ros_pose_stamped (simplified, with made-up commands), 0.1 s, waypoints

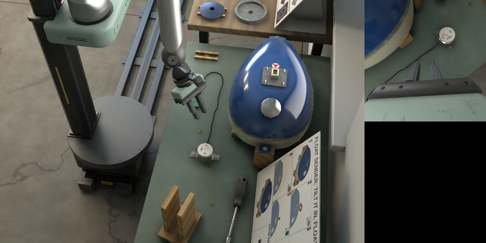R 493 -301 84, 41 -27 -87, -55 -84 0, 26. Camera 680 -1315 1399, -14 59 -80, 98 19 -4
pose: {position: {x: 0.4933, y: -0.3009, z: 0.0836}, orientation: {x: 0.926, y: -0.277, z: 0.245, w: 0.073}}
gripper: {position: 0.0256}

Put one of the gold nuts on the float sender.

pose: {position: {x: 0.4871, y: -0.3084, z: 0.0608}, orientation: {x: 0.924, y: -0.287, z: 0.242, w: 0.075}}
